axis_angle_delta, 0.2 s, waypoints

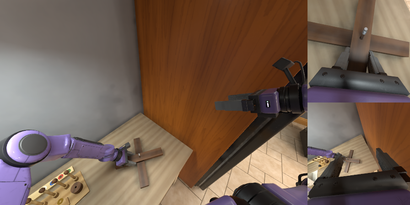R 323 -361 1337, 76 31 -57, 28 -95 -15, 94. L 456 16 836, -2 -58 -81, -100 3 0, 50. Base. Camera 132 -27 1565, 74 -24 -63, -31 -95 0

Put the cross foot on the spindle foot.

right position: 0.0 0.0 0.1
left position: 0.0 0.0 -0.9; rotation: 0.62 0.32 -0.71 0.5; gripper: 4.0
base: 0.1 0.0 0.0
